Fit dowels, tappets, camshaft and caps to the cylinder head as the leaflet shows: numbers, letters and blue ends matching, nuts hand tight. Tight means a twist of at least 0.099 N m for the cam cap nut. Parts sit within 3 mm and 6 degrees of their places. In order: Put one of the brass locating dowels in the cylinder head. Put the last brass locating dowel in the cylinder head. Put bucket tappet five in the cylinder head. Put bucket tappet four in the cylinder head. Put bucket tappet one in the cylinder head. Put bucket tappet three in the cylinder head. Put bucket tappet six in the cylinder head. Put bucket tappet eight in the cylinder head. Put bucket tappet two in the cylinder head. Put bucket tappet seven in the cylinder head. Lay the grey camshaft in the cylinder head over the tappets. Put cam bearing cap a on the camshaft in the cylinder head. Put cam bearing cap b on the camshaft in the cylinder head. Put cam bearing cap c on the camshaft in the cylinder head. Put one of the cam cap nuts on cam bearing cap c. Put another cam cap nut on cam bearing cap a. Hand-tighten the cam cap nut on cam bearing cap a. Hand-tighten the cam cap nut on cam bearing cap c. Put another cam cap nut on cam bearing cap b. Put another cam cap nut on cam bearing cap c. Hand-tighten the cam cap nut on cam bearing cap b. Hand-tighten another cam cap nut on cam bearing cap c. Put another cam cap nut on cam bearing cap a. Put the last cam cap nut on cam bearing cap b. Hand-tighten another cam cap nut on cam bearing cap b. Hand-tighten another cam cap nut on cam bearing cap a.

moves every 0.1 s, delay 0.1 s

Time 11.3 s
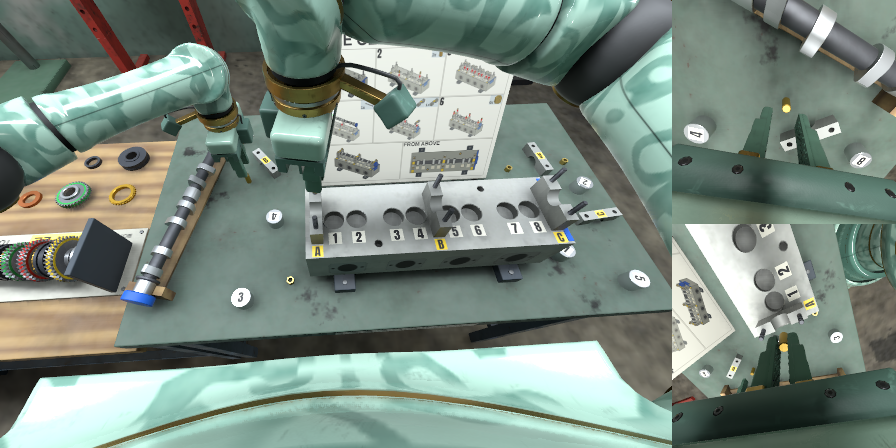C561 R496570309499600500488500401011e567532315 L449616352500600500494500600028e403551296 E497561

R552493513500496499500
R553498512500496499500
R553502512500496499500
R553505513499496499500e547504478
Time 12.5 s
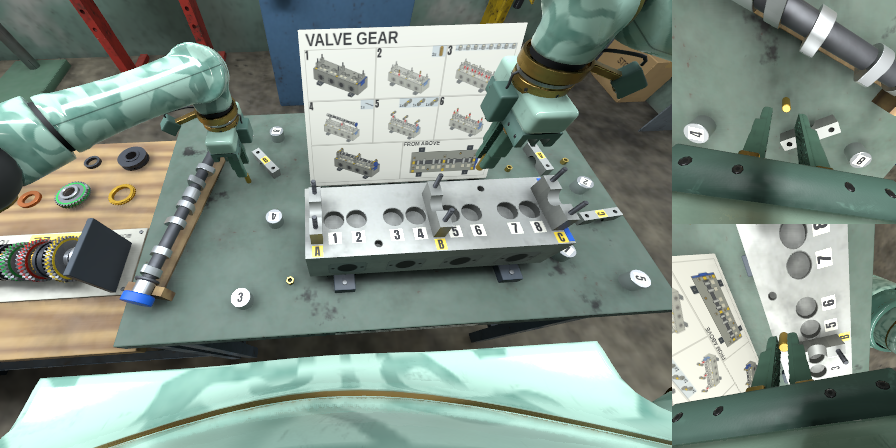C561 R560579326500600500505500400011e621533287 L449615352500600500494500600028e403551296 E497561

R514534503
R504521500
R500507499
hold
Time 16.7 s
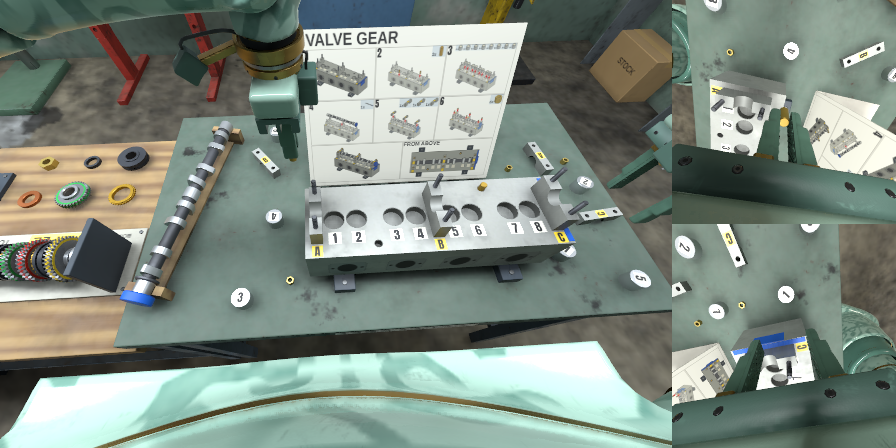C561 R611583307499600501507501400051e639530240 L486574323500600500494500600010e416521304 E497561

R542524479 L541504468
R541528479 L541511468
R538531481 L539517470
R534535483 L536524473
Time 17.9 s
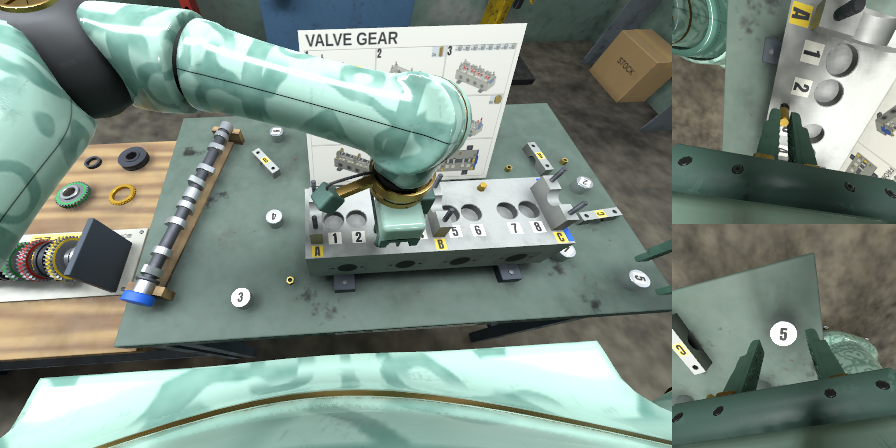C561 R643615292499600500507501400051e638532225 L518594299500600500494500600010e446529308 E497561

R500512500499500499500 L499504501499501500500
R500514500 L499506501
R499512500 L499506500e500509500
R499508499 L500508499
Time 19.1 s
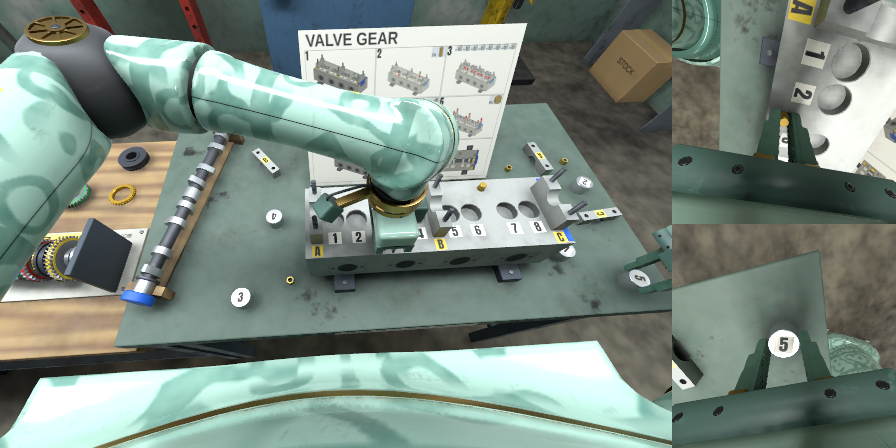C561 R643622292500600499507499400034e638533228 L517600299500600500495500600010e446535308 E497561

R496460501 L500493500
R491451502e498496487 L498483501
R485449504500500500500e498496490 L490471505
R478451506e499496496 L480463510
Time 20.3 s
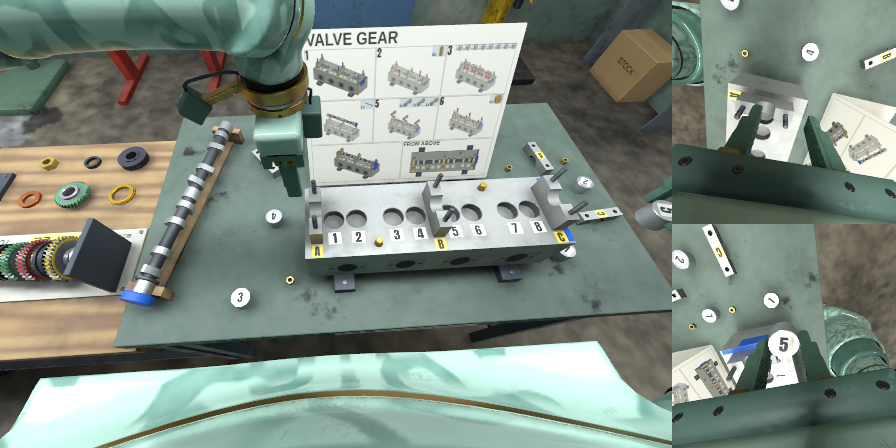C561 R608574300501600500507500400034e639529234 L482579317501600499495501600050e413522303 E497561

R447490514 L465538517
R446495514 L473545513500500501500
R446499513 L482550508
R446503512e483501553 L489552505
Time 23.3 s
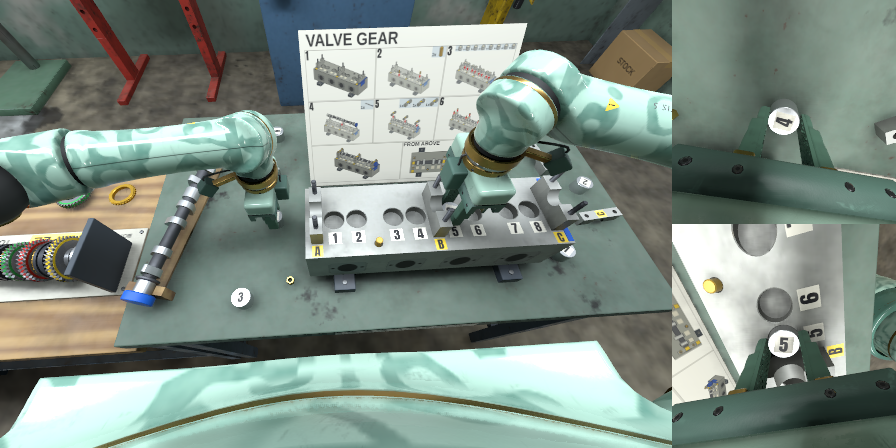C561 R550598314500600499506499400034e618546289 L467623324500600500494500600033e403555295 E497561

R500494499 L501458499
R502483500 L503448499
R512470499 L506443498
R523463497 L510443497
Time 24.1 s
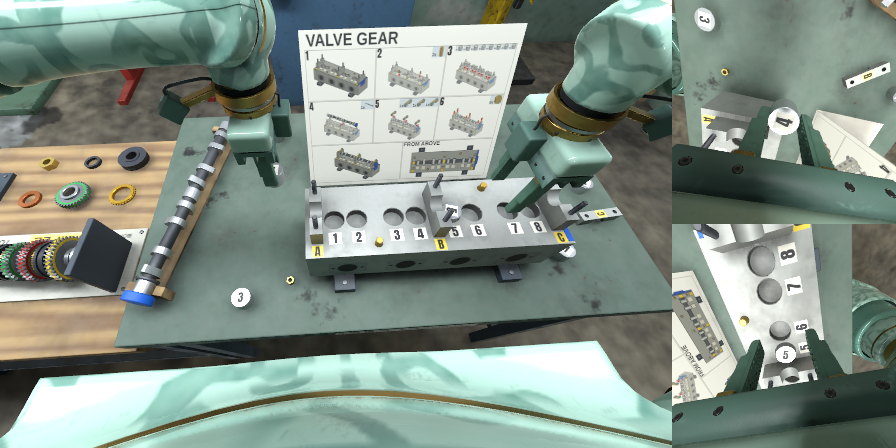C561 R568581312499600499507499400050e627537278 L476582323499600500494500600033e406528300 E497561

R557500493500500499500 L547471490
R556506493 L551482490500500499500e546487511
R553514493 L554494490
R551521493 L555504490
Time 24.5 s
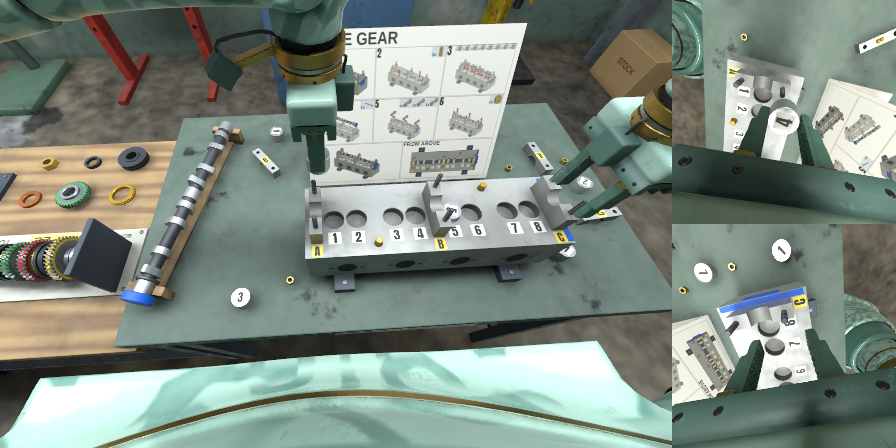C561 R591582310500600499507499400050e636533256 L496571319499600500494500600033e423517305 E497561

R546529493 L554512490
R540536494 L552519490
R530544495501500500500 L549526490
R521549497 L545531492
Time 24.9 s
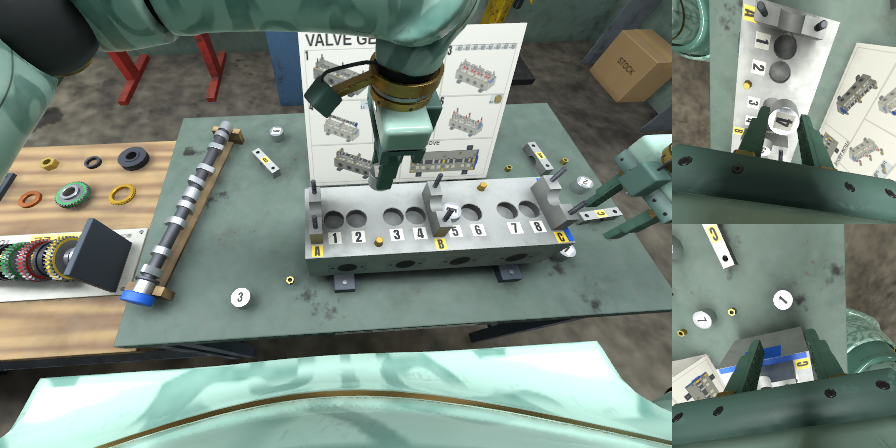C561 R610595307500600499507499400050e639531243 L519577315499600500494500600033e445519307 E497561

R511548498 L536533494
R504542498 L525532496
R499525499 L512521497
L503508499
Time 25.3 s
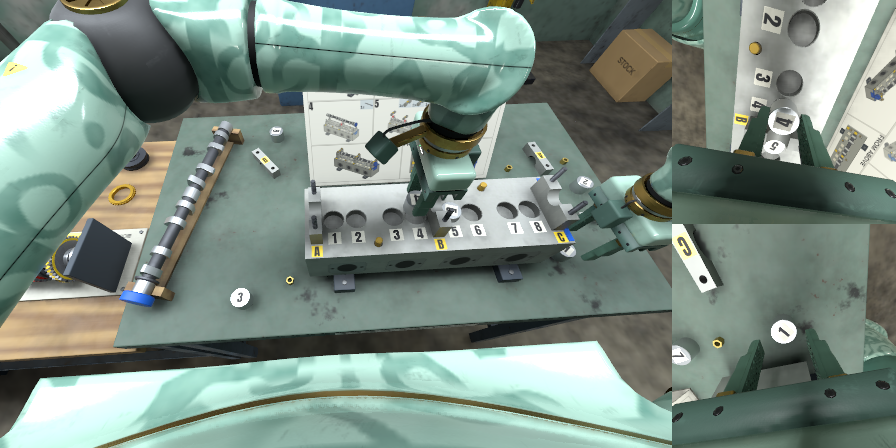C561 R615615306499600499507499400050e638532243 L533591312499600500494500600033e461528305 E497561

R499500500
hold
hold
hold
hold
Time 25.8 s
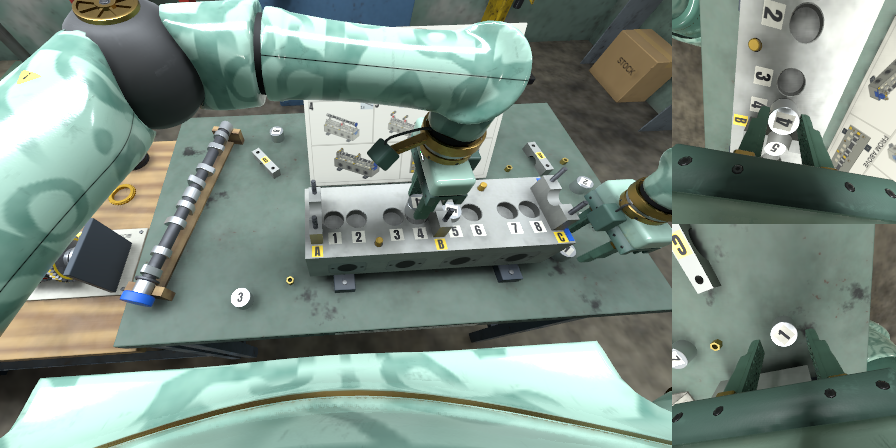C561 R615615307500600500507500400050e639533244 L533591312500600500494500600033e461529305 E497561

R498500500 L499500500
hold
hold
R500499499 L500499500
hold
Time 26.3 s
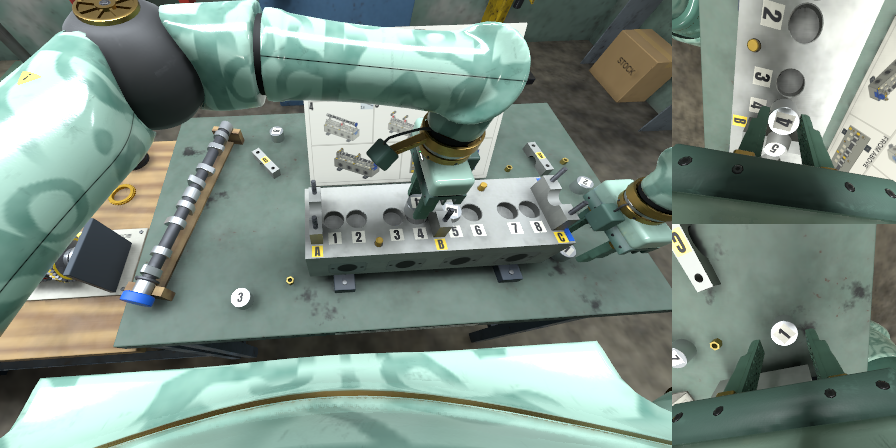C561 R614615307500600500507500400050e639533244 L533592312500600500494500600033e461530305 E497561

R500503499 L502500500
R500509499 L505501501499501501500
R501513499 L506504501
R501513500 L504509500
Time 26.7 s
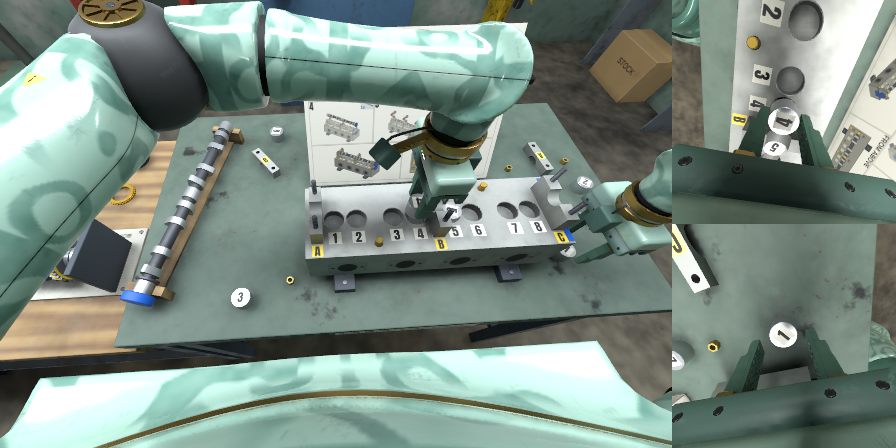C561 R614617307500600500507500400050e639533245 L534592313499600499495501600033e463530305 E497561

R500510500 L501511499
R499506499 L499509499
R499503499500500500460 L499508500
R500501500500500500460 L500511500
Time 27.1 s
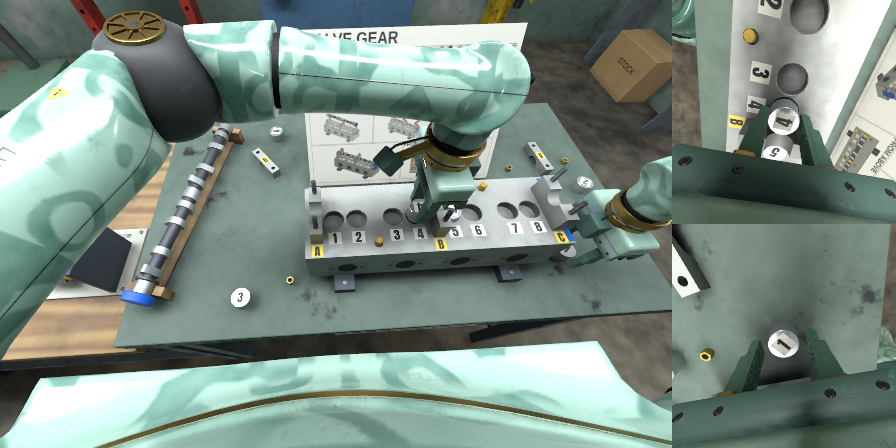C561 R614622307500600500507500400050e638534246 L535596313499600499495501600033e464533305 E497561

R500499500500500500464 L500511500
hold
hold
hold
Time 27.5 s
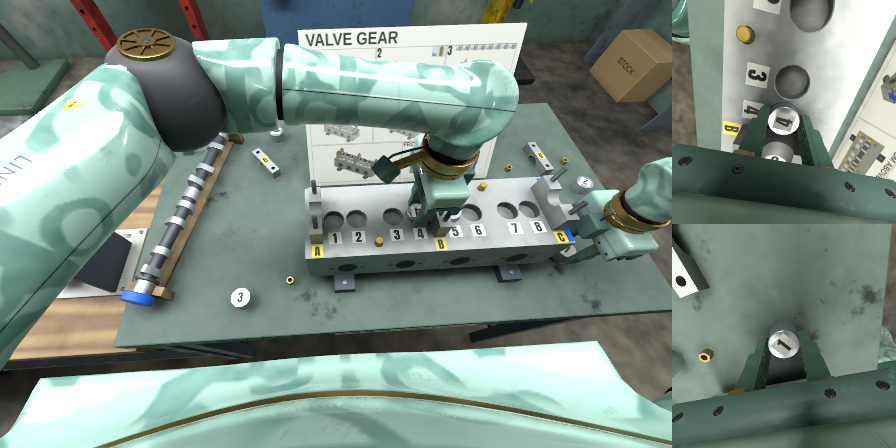C561 R614622307500600500507500400034e638534246 L535600313499600499495501600034e464535304 E497561

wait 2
R500487500 L499500499500500500512
R500473500 L499499499
R499459500 L500493499
R499449500e502493485 L499483499
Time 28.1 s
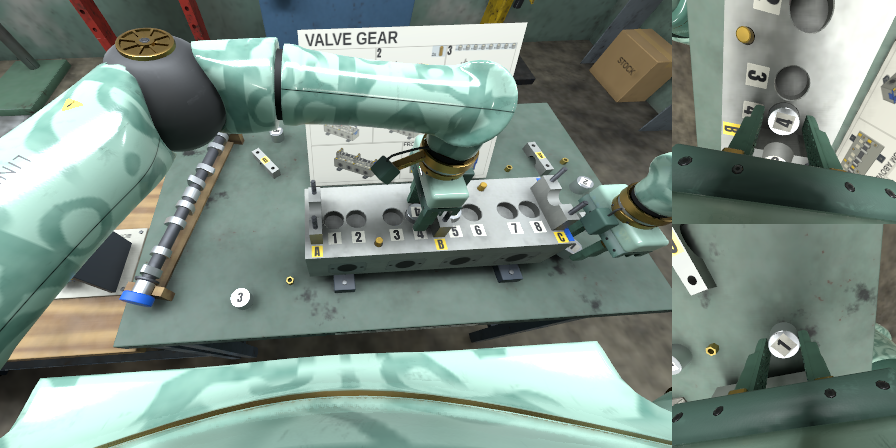C561 R614617307500600500507500400034e638533244 L535600313499600499495501600046e464535304 E497561

R500445500e502495485 L491470499
R500445500 L481461499500502500500
R497446500 L467463498500503500500
R492448501499501499500 L455472498500504500500e455483507
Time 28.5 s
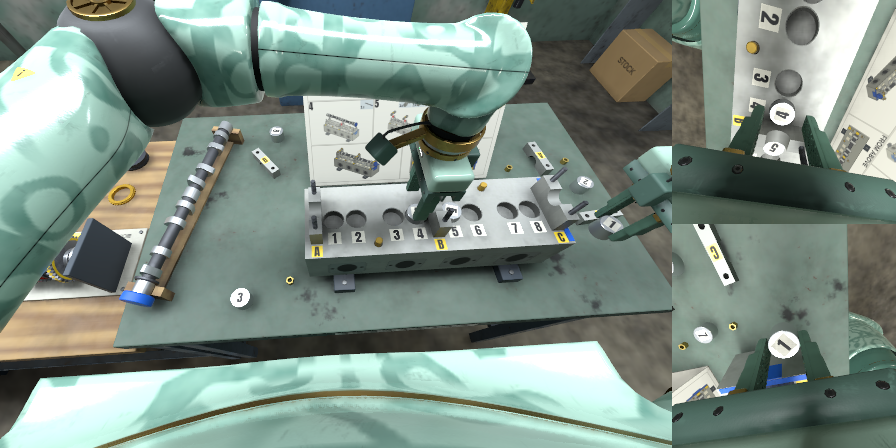C561 R614594307500600500507500400034e639530239 L531588312499600500496500600046e459527306 E497561

R479454503500502499500 L448481498500505500500e448490505
R466462505500504500500 L445488498500505500504e447495502
R456472506499505500500 L444493497499505501500
R450480507499506500500 L444497497499505501500
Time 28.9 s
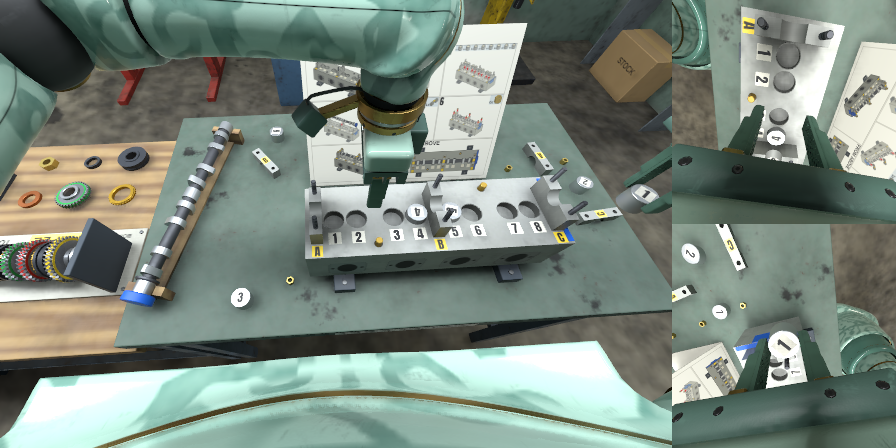C561 R606575307500600500503500400034e639530243 L511579312500600501503499600050e438522308 E497561

R446487508500507500500 L443500498500505501500
R445491507500507501500 L443503498500505501500
R445495507500506501500e483504549 L443505497499505501500
R446498507500506501500e478502549 L444507497499505501500
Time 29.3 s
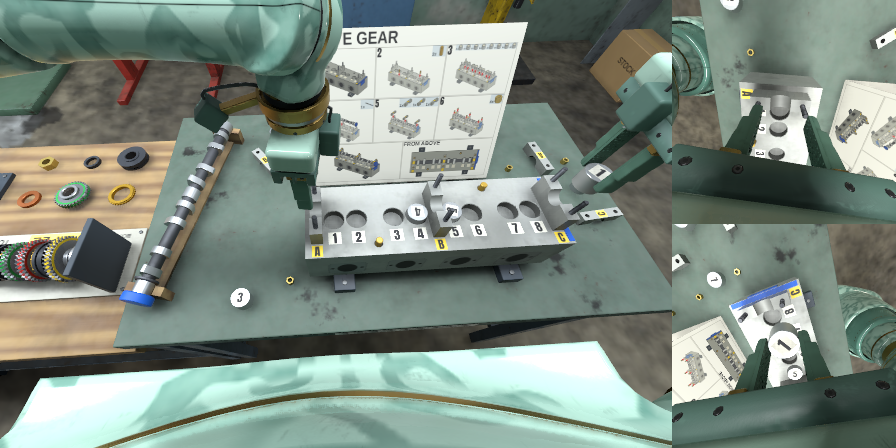C561 R584568310501600500493500400034e635532262 L487579311500600501510499599050e415523304 E497561

R446500507500507501500 L444510498500505501500
R445503506500507501500 L444512497500505501500
R445505506500507500500 L445516497500505501500e453520466
R446506507500507500500 L448518498500504500500e459522464
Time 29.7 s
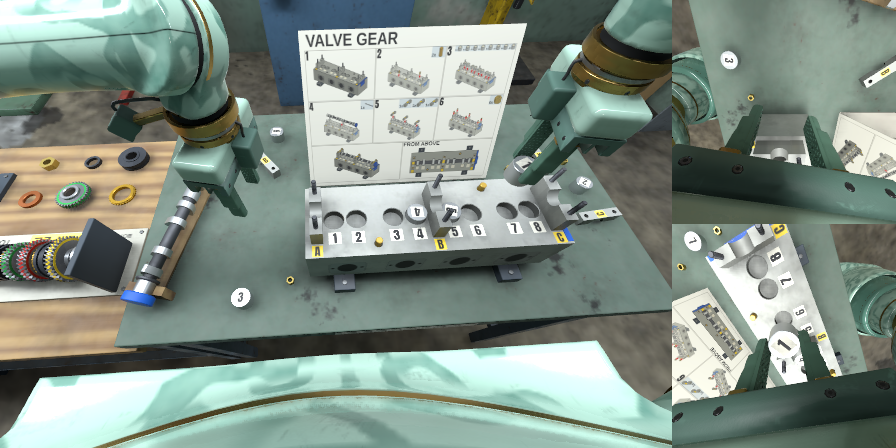C561 R561569314500600500484500401034e624534284 L463583310500600500518500598050e393528293 E497561

R446508507501506501500 L456523498500503501500
R447510507501506501500 L467524498500503501500
R448513507500506501500 L483516498
R450517506500506501500 L494505499
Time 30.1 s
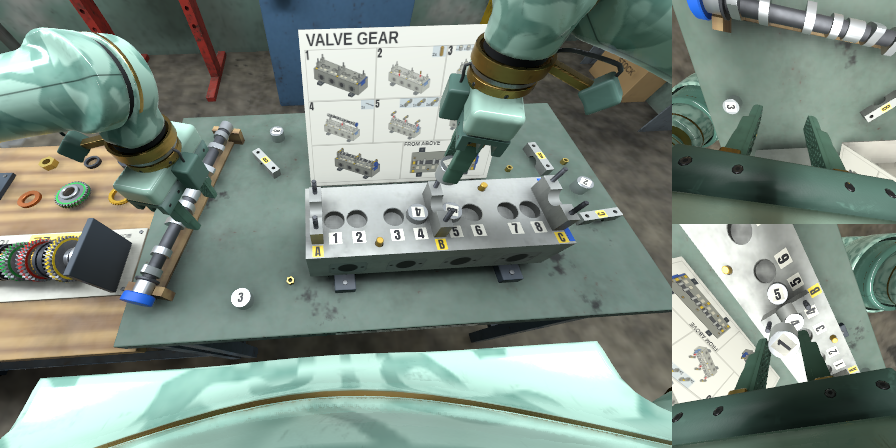C561 R538572316501600500474500403034e606538301 L445592309500600500523500597050e379537279 E497561

R459521505501505501500
R469523504501504501500
R483515502
hold
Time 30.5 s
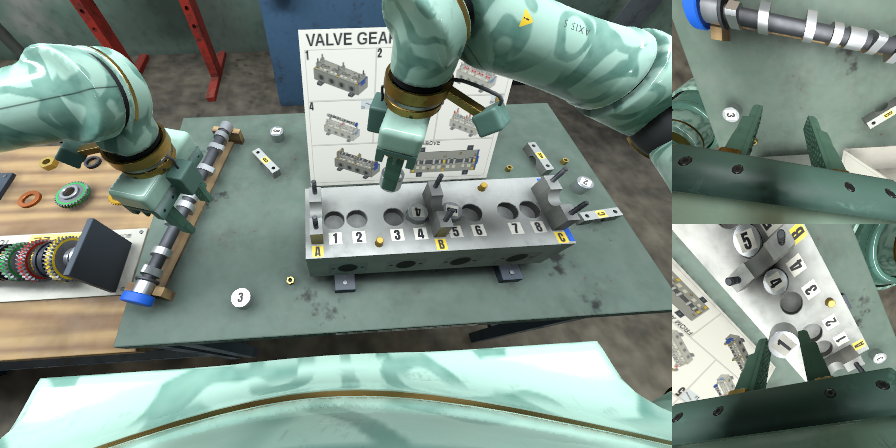C561 R520580319500600500466500406034e590544309 L443594309500600500523500597050e378538278 E497561

hold
hold
hold
R500500500
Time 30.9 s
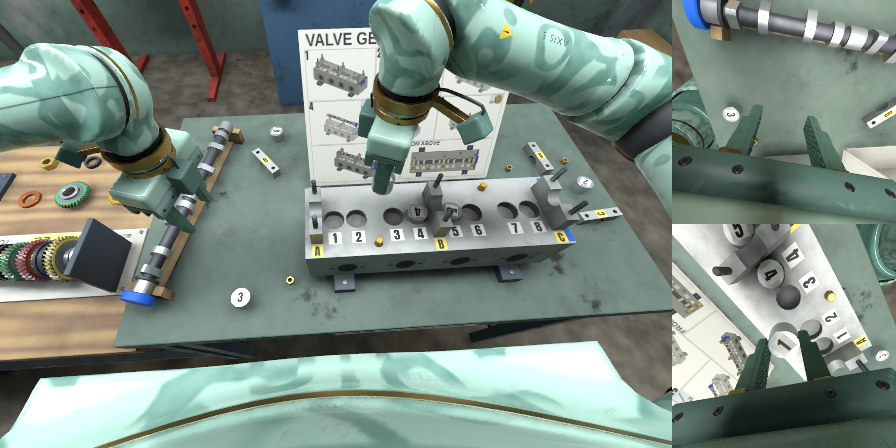C561 R519582319500600500466500406034e588546309 L444593309500600500523500597050e378538278 E497561

hold
R501500499
R501500499
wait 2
B500498502
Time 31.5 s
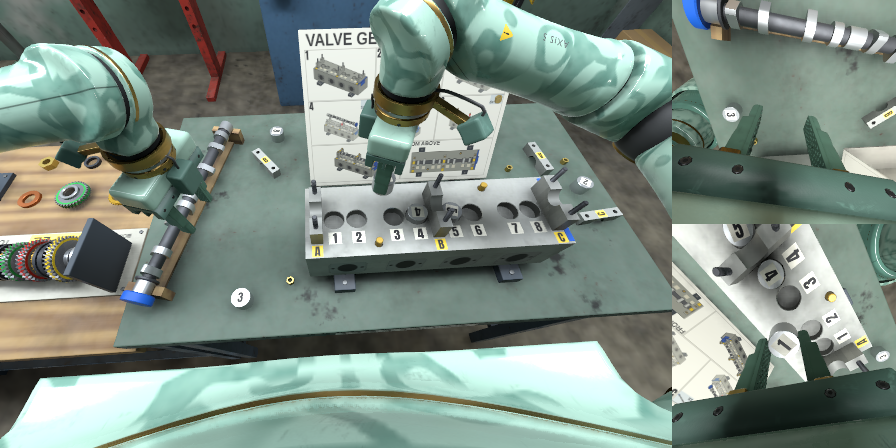C561 R519582319500600500466500406034e589546309 L444593309500600500523500597050e378538278 E497561

B499490510
B498480520
B498469530
B498460539
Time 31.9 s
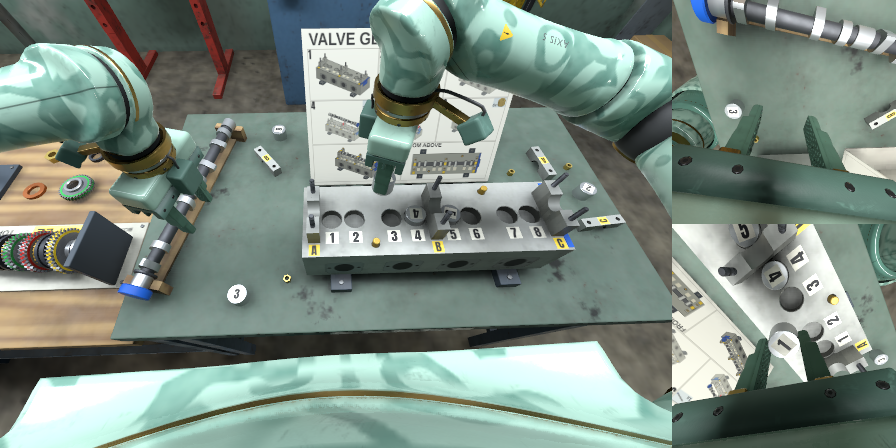C561 R519582319500600500466500406034e588546308 L444594309500600500523500597050e378538279 E497561

B498453547
B498448552
B498444555
B498443556
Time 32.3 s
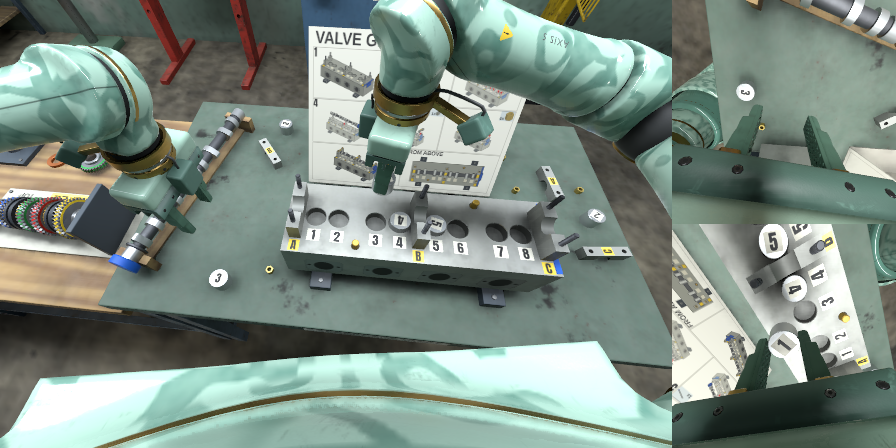C561 R519582319500600500466500406034e588546308 L444594309500600500523500597050e377538281 E497561

B498444555
B498448551
B498455545
B498462537
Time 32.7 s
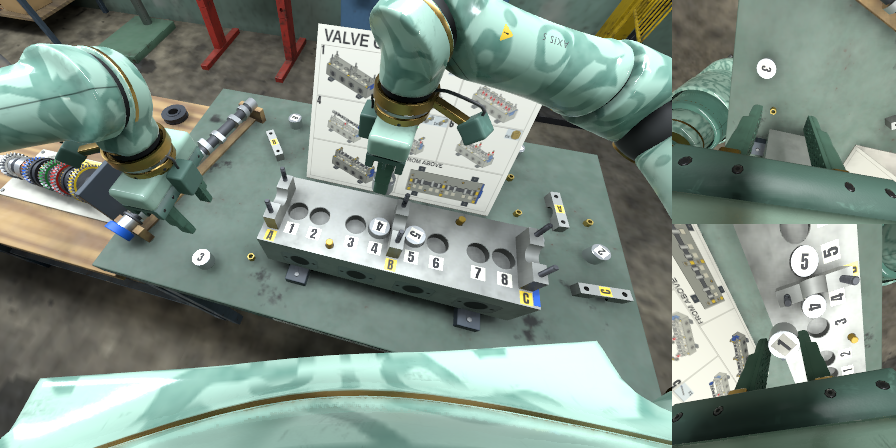C561 R519582319500600500466500406034e587546308 L443593309500600500523500597050e376538280 E497561

L499500500 B498471528
B498482517
B499493507
hold
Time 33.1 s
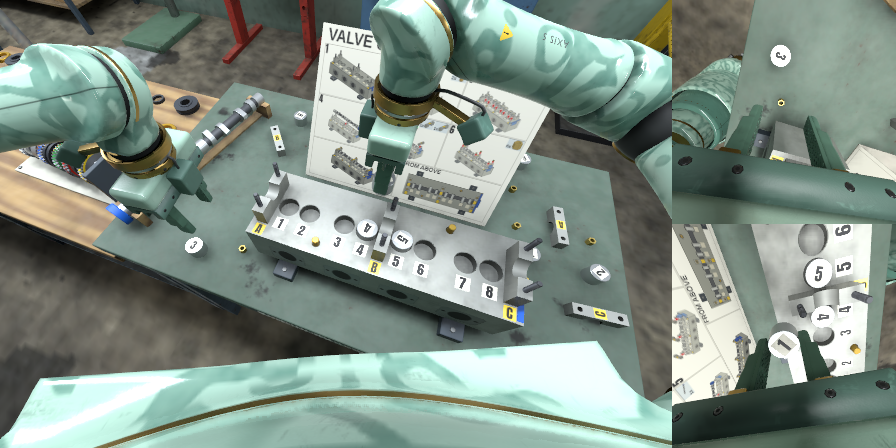C561 R519582319500600500466500406034e588546309 L443593309500600500523500597050e377538278 E497561

hold
hold
hold
hold
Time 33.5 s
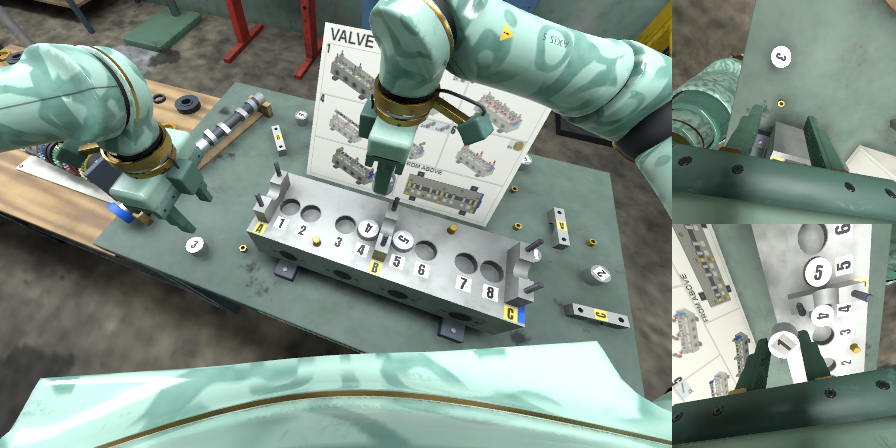C561 R519582319500600500466500406034e588546309 L444593309500600500523500597050e378538278 E497561

hold
R481499498 L488512499500503500500
R463499497 L476526499500506500500
R451502497 L470535499500507500500
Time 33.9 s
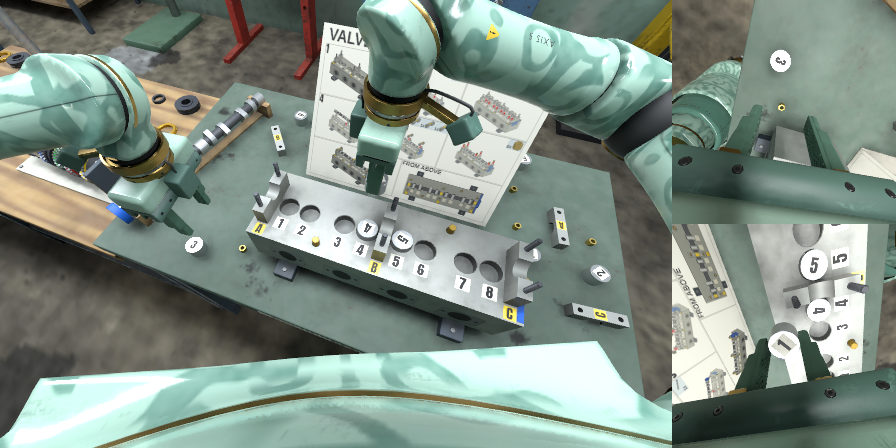C561 R513582319500600500466499406034e585546310 L440597309500600500526500596050e376539276 E497561

R448505497 L472538500500506500500
R450508496 L479536500500505500500
R452511496 L486531499500503500500
R458515497 L493518499501502500500
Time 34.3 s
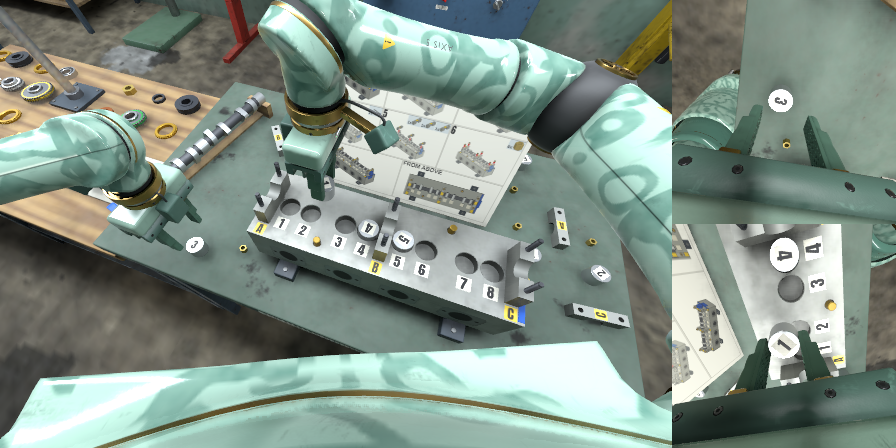C561 R493585317501600499466500406034e565546314 L430613309500600499534501594050e372546267 E497561

R468517497 L497506500
R483511499
R495504499
hold
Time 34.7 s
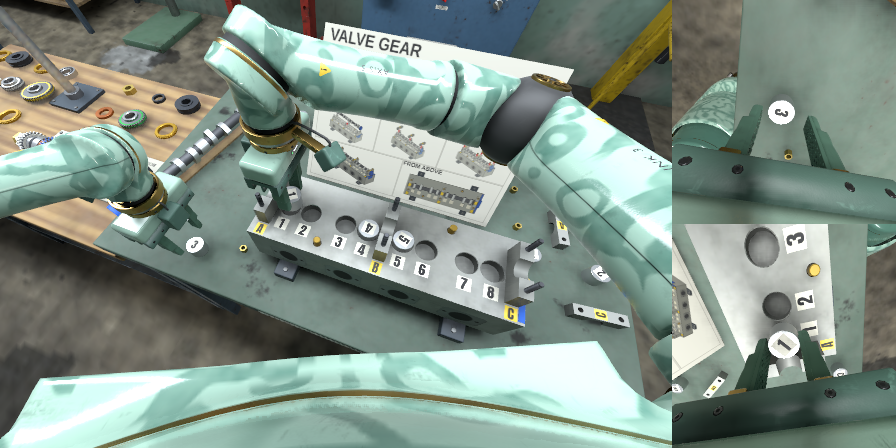C561 R481590317500600500466500406034e552550313 L429616309500600500535500593050e372548265 E497561

hold
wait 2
L501499499
R501499500 L502499499
hold
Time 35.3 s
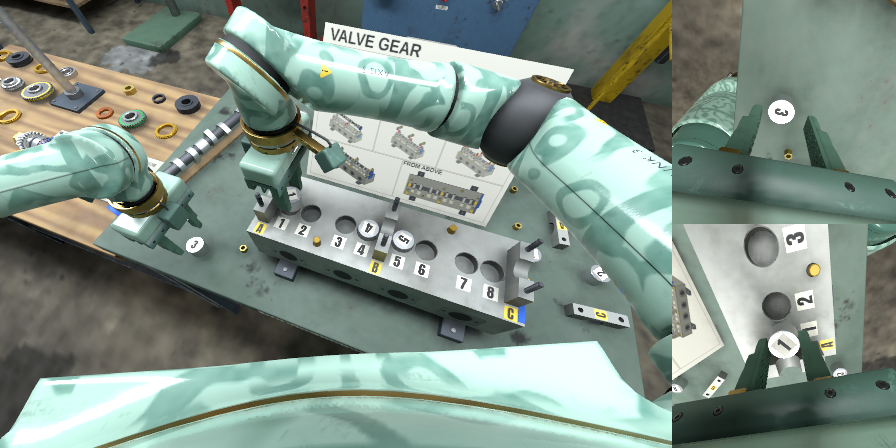C561 R481590317500600500466500406034e552550313 L429616308500600500535500594050e372548265 E497561

hold
hold
R497500501499501500500 L501507498
R494502503 L502515496499500501500
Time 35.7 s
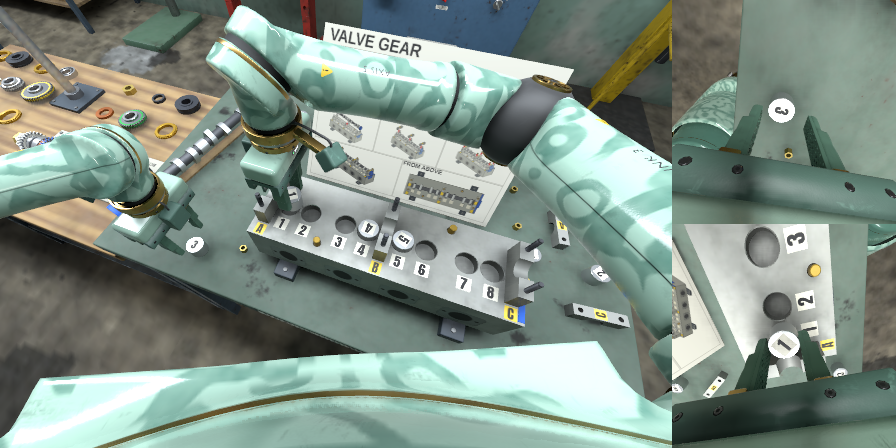C561 R481590317500600500466500406034e553550313 L429616308500600500535500594050e372548266 E497561

R495506502 L502517497
R498510500 L501514499
R500510499 L501508499
R501508499 L500504499500500500460
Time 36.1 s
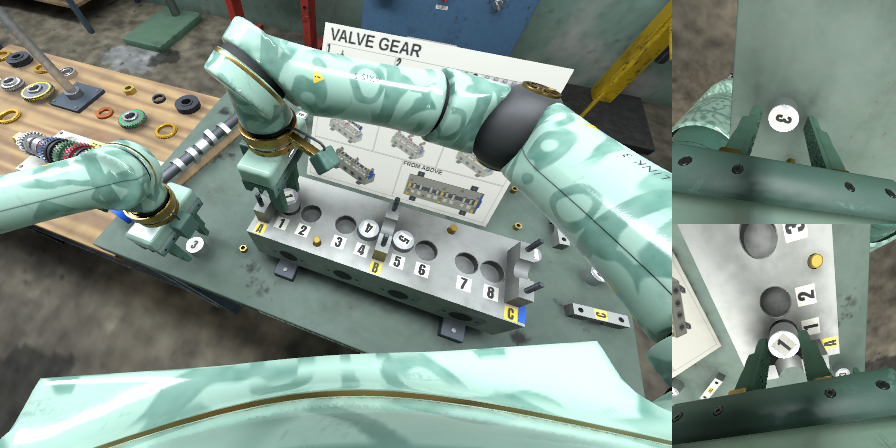C561 R480593318500600499465499406034e551551313 L430623308499600499535501594050e373551266 E497561

R501510499 L500501500500500500460
R500512499 L500500500500500500460
R500509499 L500500500501500500490
L500500499501500500490
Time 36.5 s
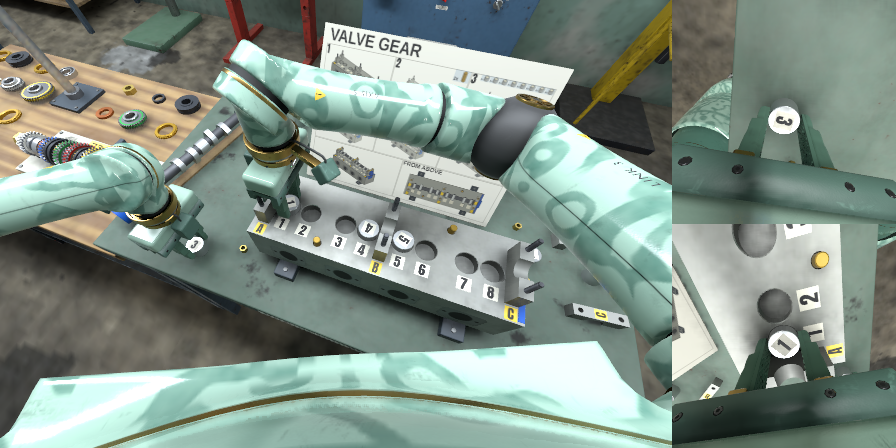C561 R480598318500600499465499406034e551554312 L430623308499600499535501594034e374552266 E497561

L500500499500500500490
hold
hold
hold
R501500499499500500512 L501488500
